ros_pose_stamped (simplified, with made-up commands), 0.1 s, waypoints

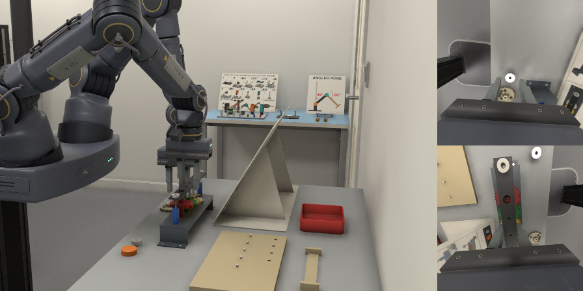R 427 -4 890, -1 0 -100, -100 -1 1, 27. L 346 155 826, 0 0 -100, 100 0 0, 39. Base. Camera 790 -1205 1257, -23 95 -21, 97 23 1
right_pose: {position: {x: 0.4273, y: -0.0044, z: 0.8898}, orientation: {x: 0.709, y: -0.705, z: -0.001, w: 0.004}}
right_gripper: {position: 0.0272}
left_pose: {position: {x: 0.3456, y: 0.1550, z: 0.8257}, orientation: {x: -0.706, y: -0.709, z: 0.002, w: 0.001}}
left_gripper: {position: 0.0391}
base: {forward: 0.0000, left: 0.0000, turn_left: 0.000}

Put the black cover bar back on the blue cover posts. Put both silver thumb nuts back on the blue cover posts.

right_pose: {position: {x: 0.4269, y: -0.0044, z: 0.8820}, orientation: {x: 0.711, y: -0.703, z: -0.001, w: 0.002}}
right_gripper: {position: 0.0000}
left_pose: {position: {x: 0.3453, y: 0.1558, z: 0.8253}, orientation: {x: -0.706, y: -0.709, z: 0.003, w: 0.001}}
base: {forward: -0.0003, left: -0.0002, turn_left: 0.001}
